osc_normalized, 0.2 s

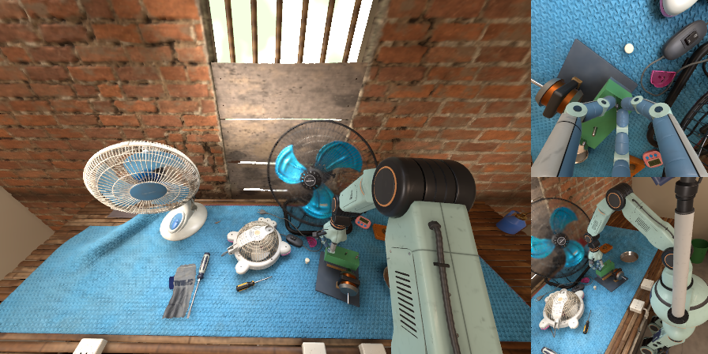R 497 -66 856, -1 0 -100, 97 -23 -1, 9, tips 0 -15 147, 10 6 145, -7 9 144. Base. Camera 57 211 1569, 80 1 -60, 1 -100 0

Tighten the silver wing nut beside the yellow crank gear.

[0.001, 0.002, -0.005, -0.002, -0.012, 0.053, 0.85, 0.000, -0.010, 0.002, 0.000, 0.000, 0.000, -0.004, 0.015, 0.003, 0.000, 0.000, 0.000]
